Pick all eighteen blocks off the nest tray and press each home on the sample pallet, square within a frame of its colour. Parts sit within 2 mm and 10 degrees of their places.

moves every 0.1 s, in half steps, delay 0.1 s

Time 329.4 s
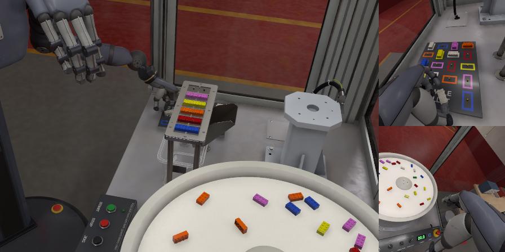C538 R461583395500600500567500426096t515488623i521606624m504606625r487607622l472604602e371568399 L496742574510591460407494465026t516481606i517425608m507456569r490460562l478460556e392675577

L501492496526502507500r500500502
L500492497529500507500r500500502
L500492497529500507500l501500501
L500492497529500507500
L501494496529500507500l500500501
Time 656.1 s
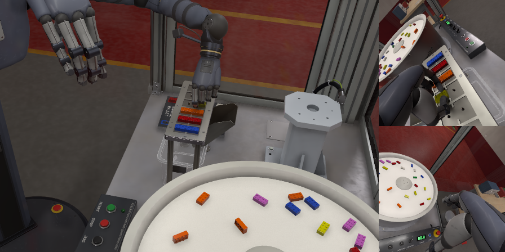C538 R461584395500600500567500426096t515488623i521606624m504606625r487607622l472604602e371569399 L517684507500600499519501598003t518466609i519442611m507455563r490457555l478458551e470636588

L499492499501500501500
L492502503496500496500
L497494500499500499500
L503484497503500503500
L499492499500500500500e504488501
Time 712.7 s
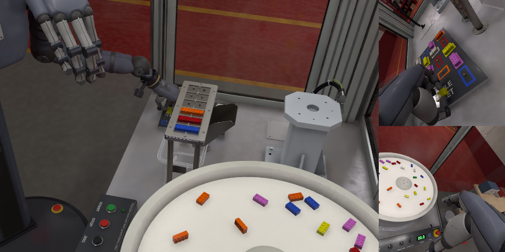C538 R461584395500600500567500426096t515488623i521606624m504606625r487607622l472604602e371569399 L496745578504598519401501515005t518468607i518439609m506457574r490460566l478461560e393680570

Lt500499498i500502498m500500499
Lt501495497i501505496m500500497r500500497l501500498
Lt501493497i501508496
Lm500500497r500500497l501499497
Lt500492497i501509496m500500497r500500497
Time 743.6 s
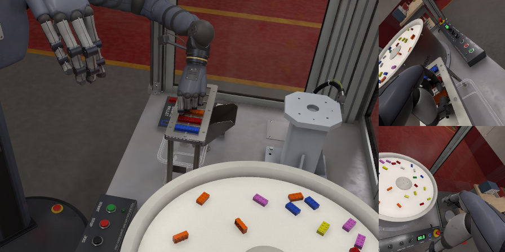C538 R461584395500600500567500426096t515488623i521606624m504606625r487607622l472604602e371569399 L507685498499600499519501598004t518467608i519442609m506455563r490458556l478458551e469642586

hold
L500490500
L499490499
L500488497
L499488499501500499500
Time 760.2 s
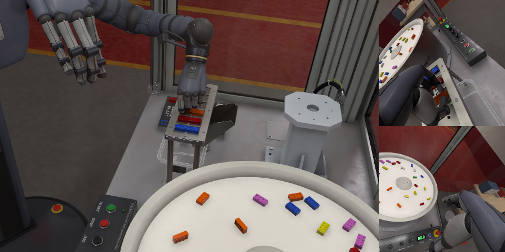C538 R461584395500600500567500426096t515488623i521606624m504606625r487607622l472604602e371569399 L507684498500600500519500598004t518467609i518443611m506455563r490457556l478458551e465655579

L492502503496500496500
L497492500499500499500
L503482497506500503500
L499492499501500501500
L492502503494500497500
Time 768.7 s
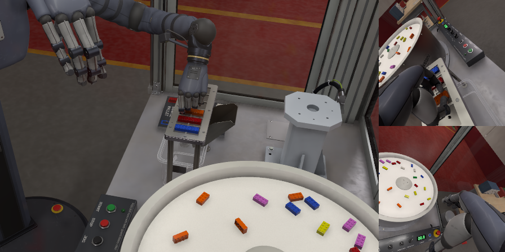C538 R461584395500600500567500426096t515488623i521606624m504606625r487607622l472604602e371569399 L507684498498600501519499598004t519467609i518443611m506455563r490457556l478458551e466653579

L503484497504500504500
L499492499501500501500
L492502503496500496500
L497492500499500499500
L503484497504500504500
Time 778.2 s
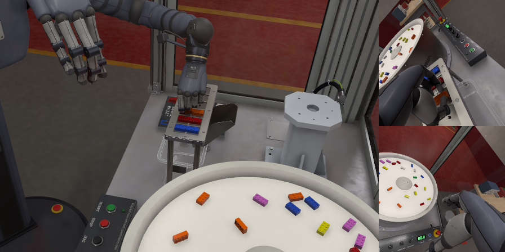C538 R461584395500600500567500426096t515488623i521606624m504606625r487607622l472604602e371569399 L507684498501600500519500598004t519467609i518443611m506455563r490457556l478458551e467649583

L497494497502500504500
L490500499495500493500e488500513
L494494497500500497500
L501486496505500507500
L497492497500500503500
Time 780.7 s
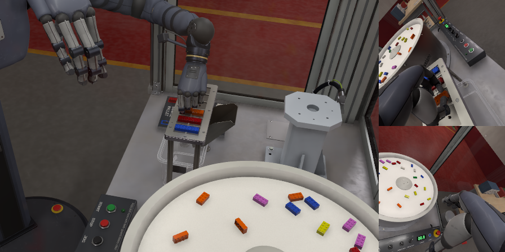C538 R461584395500600500567500426096t515488623i521606624m504606625r487607622l472604602e371569399 L507684498499600501519499598004t519468609i518443611m506455563r490457556l478458551e469644584

L487496499495500493500e489498515
L494490497499500499500
L498486496503500508500
L494490497501500501500
L487496499497500492500
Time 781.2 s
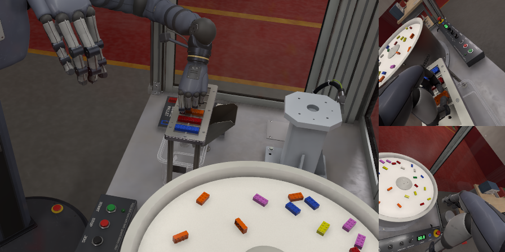C538 R461584395500600500567500426096t515488623i521606624m504606625r487607622l472604602e371569399 L507684498497600502519499598004t519468609i518443611m506455563r490457556l478458551e470642584

L493490496499500499500
L498486496502500507500e515484492
L494490497501500501500
L487496499497500492500
L494490497499500499500
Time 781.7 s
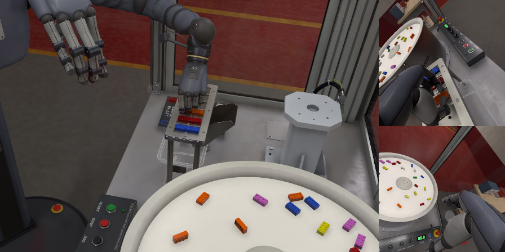C538 R461584395500600500567500426096t515488623i521606624m504606625r487607622l472604602e371569399 L507684498499600501519499598004t519467609i518443611m506455563r490457556l478458551e470641585

L501484496503500508500
L501488496503500505500e514486494
L497490497498500496500e500490506
L499492499
hold
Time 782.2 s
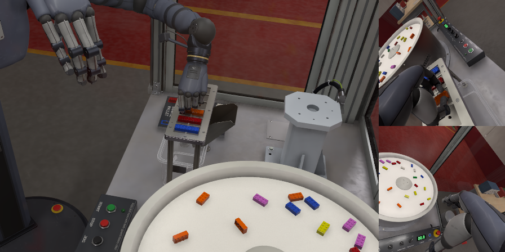C538 R461584395500600500567500426096t515488623i521606624m504606625r487607622l472604602e371569399 L507684498499600501519499598004t519467609i518443611m506455563r490457556l478458551e470640585

hold
hold
L499498499
hold
hold
L499498499
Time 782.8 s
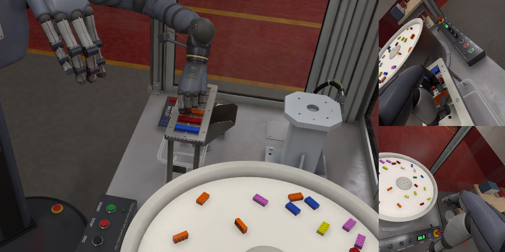C538 R461584395500600500567500426096t515488623i521606624m504606625r487607622l472604602e371569399 L507684498499600501519499598004t519468609i518443611m506455563r490457556l478458551e470640585

L499500499
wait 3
Lt502481488i504517487
Lt500494497i501506497
Lt500501500i500499500
Lt500502500i500497500
Lt500504500i499496500
Lt500504499i499494500m500500501
Lt499505498i499492498m500501505r500500503l500501501
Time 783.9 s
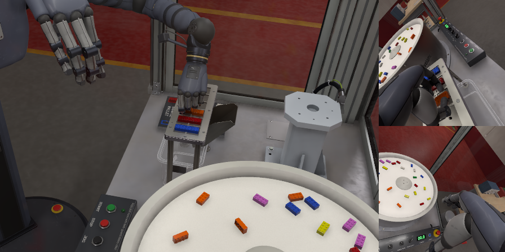C538 R461584395500600500567500426096t515488623i521606624m504606625r487607622l472604602e371569399 L507683498499600501519499598007t519470609i518440611m506455563r490457556l478458551e470640585

Lt499501498i500495498m500501506r500502506l501502505
Lt499499499i500498498m500500506r500501504l501501504
Lm500500506r500502505l501501506
Li500501499m500501505r500502503
Lt500499499r500502503l500501504
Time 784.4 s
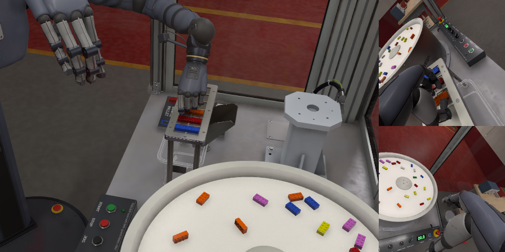C538 R461584395500600500567500426096t515488623i521606624m504606625r487607622l472604602e371569399 L507684498499600501519499598012t518472607i517434608m506456570r490458562l479460555e470640585

L500500500r500500502l500500502
L503504500503500497500m500500501r500500502
L504508501
L503510503492500500500
L502512504483500504500
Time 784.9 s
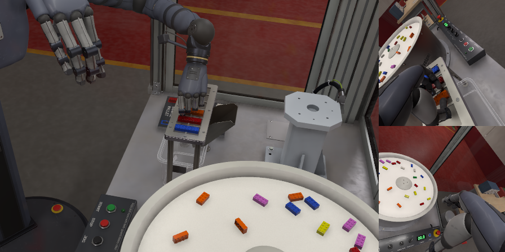C538 R461584395500600500567500426096t515488623i521606624m504606625r487607622l472604602e371569399 L507685498500600502519498598010t518471606i517435608m507457574r490460566l479461559e470640585

L500510503487500502500
L500508503
hold
Li500501500
hold
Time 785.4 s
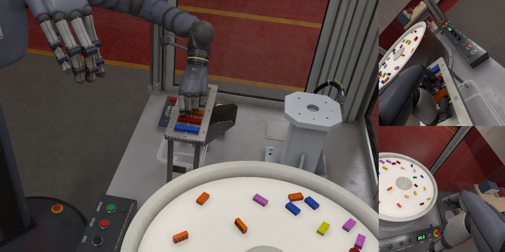C538 R460584395500600500567500426096t515488623i521606624m504606625r487607622l472604602e371569399 L508686498499600494519506598011t518471606i517434608m507457574r490460566l479461559e467644586

hold
Lt500495500i501505500
hold
hold
Lt500502500i501505500
L500508500i500504501
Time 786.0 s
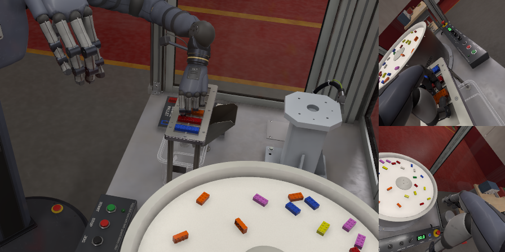C538 R460584395500600500567500426096t515488623i521606624m504606625r487607622l472604602e371569399 L508686498499600494519507598006t518468607i518438608m507457574r490460566l479461559e467644586

Lt500498499i500503499
Lt501488494i502509494m500500497r500499498l500500498
Lt502480489i503515489r500500497
Lt502479488i503517488m500500497r500500497l501500497
Lt502478487i503520487m500500497r500500497
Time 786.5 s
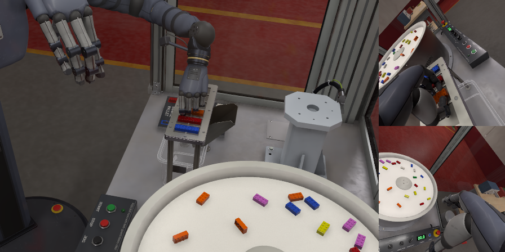C538 R460584395500600500567500426096t515488623i521606624m504606625r487607622l472604602e371569399 L508686498499600494519506598004t518468606i519441607m507457572r490460564l478461558e467644586

Lm500500497r500500497l501499498
Lm500500497r500500497l501499498
Lm500500497r500500497l500500498
Lm500500497l500500498
Lm500500497r500499497l500500498
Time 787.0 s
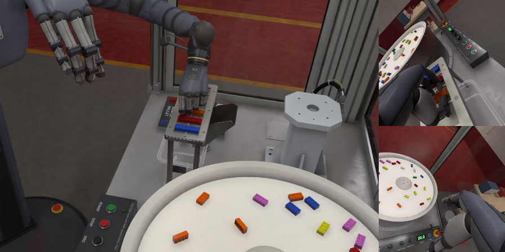C538 R460584395500600500567500426096t515488623i521606624m504606625r487607622l472604602e371569399 L508686498499600494519506598003t518467606i519441608m507456567r491460560l479460554e467644586

L499506499506500500500
L500504500507500501500m500499498l500499498
L504502498509500505500
L505500497509500505500r499499499
L499504499508500494500
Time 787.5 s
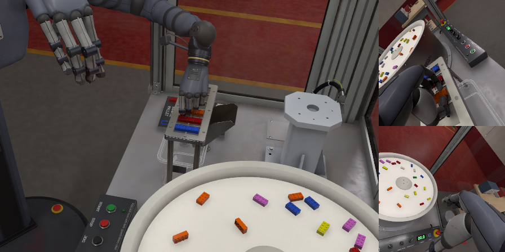C538 R460584395500600500567500426096t515488623i521606624m504606625r487607622l472604602e371569399 L508686498498600497519503598004t518467607i519441608m507456563r491459557l479459551e469642585

L493506499506500487500
L499502499507500498500
L505500497509500508500
L499502499506500500500e508484500
L493504499502498489500
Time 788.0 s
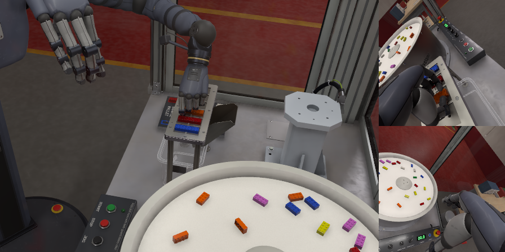C538 R460584395500600500567500426096t515488623i521606624m504606625r487607622l472604602e371569399 L508685498498600502519499598004t518467607i519442608m507455563r490458556l478459551e471641584

L499502499504500498500t502478485m500499499r500499499l500499500
L504500498505500510500
L499502499503500500500
L493504499501500490500
L500500500501500499500
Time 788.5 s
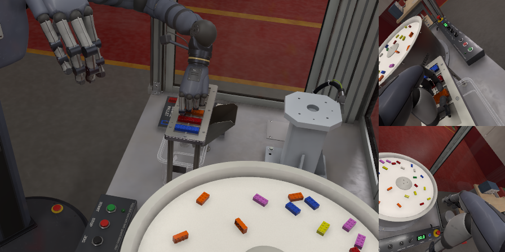C538 R461584395500600500567500426096t515488623i521606624m504606625r487607622l472604602e371568399 L508685498500600502519498598004t518467607i519442608m507455562r490457556l478458551e471639585

L504498498505500510500
L499500499503500500500e507486501
L493502499499498489500
L499498499501500499500
L505496497505500510500
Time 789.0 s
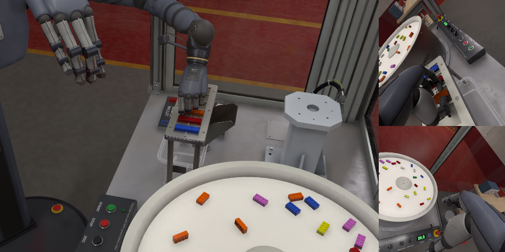C538 R461584395500600500567500426096t515488623i521606624m504606625r487607622l472604602e371569399 L508685498503600502518497598004t518467607i519442609m507454562r490457556l478458551e471637586

L499498499501500501500
L493500499498500490500
L499498499501500499500
L504496498503500508500e514492488
L499498499500500500500
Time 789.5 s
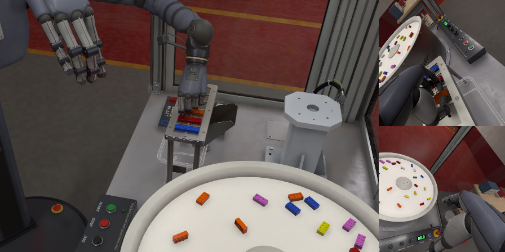C538 R461584395500600500567500426096t515488623i521606624m504606625r487607622l472604602e371569399 L508685498501600503519497598004t518467607i519441609m507454562r490457556l478458551e472636586

L493500499498500490500
L500496500501500499500
L505494497503500508500
L499496499500498500500e504488501
L493500499498498490500e494482516
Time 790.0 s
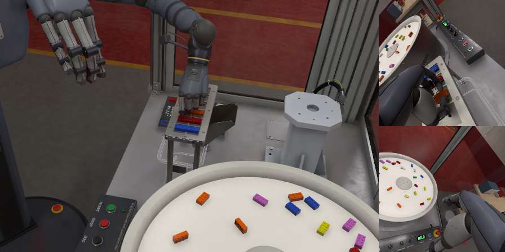C538 R461584395500600500567500426096t515488623i521606624m504606625r487607622l472604602e371569399 L508685498499600504519496598004t519467607i519441609m507454562r490457556l478458551e473635585

L499496499501500499500
L504494498502500510500
L499496499500500500500
L493498499497500489500e494482516
L499496499499500499500
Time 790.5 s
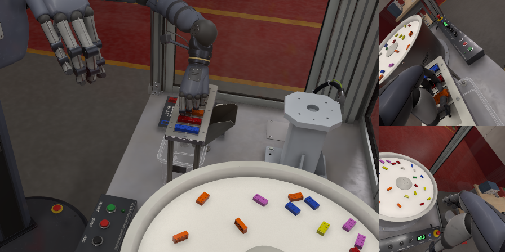C538 R461584395500600500567500426096t515488623i521606624m504606625r487607622l472604602e371568399 L508685498499600504519496598004t519467607i519441609m507454562r490457556l478458551e473633586

L504492498502500510500
L499494499500500500500
L493498499498500490500e495480514
L499494499500500497500
L504492498502500510500
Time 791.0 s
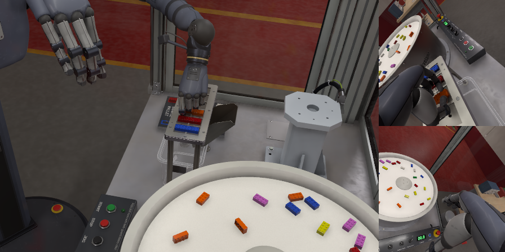C538 R461584395500600500567500426096t515488623i521606624m504606625r487607622l472604602e371569399 L508685498502600503518497598004t519467608i519442609m507454562r490457556l478458551e473630587

L499494499500500500500e504486501
L492496500498500490500e498470514
L500494500500500497500
L504492498502500510500
L500494500500500500500e505488497
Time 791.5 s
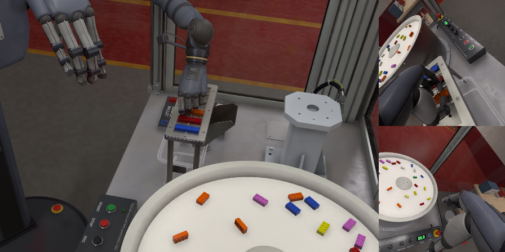C538 R461584395500600500567500426096t515488623i521606624m504606625r487607622l472604602e371569399 L508685498501600503518496598004t519467608i519442609m507454562r490457556l478458551e474627587

L493496502498500490500e499462513
L500494500499500499500
L504492498502500510500e509500490
L497494500500500500500e504488498
L493496502498500490500e496478510
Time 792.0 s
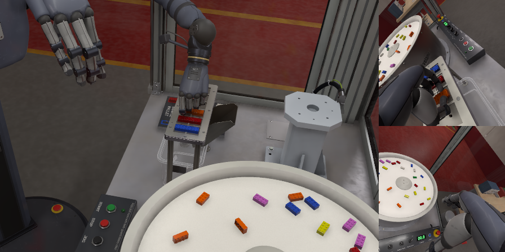C538 R461584395500600500567500426096t515488623i521606624m504606625r487607622l472604602e371569399 L508684498499600504518497598004t519467608i519442609m507454562r490457556l478458551e476624586

L499494501500500500500
L504492498502500510500
L497494500500500500500
L490496502497500489500e494478513
L494496500500502494500i504520484e496492507
